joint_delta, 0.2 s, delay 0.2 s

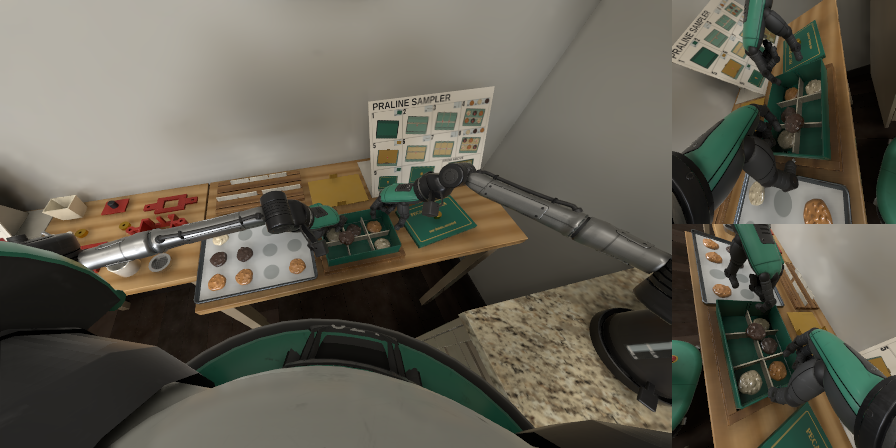R joints 55 44 -77 91 89 -48 -29, 448 -78 95, -12 5 -99, 39 92 0, 37, tips 15 11 125, 15 82 126, 7 43 74, -10 40 66, -22 39 59. L joints 32 50 -65 119 33 -53 28, 377 74 83, 0 0 -100, -77 64 0, 35, tips 16 -13 111, 15 -81 112, 6 -44 74, -10 -40 66, -22 -39 59. Torso joints 422. Base. Head 8 56. Camera 73 9 610, 55 8 -83, 14 -99 0

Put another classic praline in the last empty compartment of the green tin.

R494421481463521503549499t500500500i500500500m500500500r500500500l500500500 L385645515574410590589500t500500500i500500500m500500499r500500499l501500499 B500500500
